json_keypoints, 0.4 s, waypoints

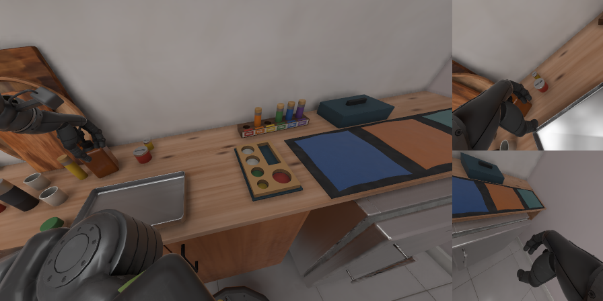R 467 -329 222, 0 0 -100, 100 -9 0, 42, tips 15 18 124, 23 75 126, 7 75 125, -10 40 66, -22 39 60. L 85 564 176, 0 -1 -100, -65 -76 1, 43, tips 15 -18 124, 23 -75 125, 7 -76 125, -10 -40 66, -21 -39 60. Base. Head 43 36. Camera 120 60 416, 51 56 -65, 68 -73 -9
{"right": {"points": [467.1, -329.6, 341.8, 436.6, -326.5, 221.8, 498.0, -331.9, 221.9], "thumb": [15.2, 18.1, 124.5], "index": [23.4, 74.8, 125.7], "middle": [6.7, 74.8, 125.3], "ring": [-9.9, 40.1, 65.8], "little": [-21.5, 38.7, 59.6]}, "left": {"points": [85.3, 565.2, 295.7, 64.5, 540.4, 175.9, 105.3, 588.2, 175.5], "thumb": [14.9, -17.6, 124.5], "index": [23.4, -75.1, 125.0], "middle": [6.8, -75.7, 125.3], "ring": [-9.9, -39.9, 66.0], "little": [-21.2, -38.8, 59.6]}, "base": [0.0, 0.0, 0.000], "head": [0.752, 0.620]}

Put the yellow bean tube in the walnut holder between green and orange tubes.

{"right": {"points": [467.7, -329.9, 341.8, 436.6, -326.6, 221.8, 498.8, -332.1, 221.7], "thumb": [15.3, 18.2, 124.5], "index": [23.4, 74.9, 125.7], "middle": [6.7, 74.9, 125.2], "ring": [-10.0, 40.0, 65.7], "little": [-21.3, 38.7, 59.7]}, "left": {"points": [-3.4, 635.9, 292.7, -17.8, 608.7, 172.5, 11.4, 664.0, 172.8], "thumb": [15.0, -17.0, 124.4], "index": [23.4, -74.3, 124.9], "middle": [6.7, -75.1, 125.2], "ring": [-10.0, -39.9, 66.2], "little": [-20.9, -38.8, 59.6]}, "head": [0.750, 0.620]}
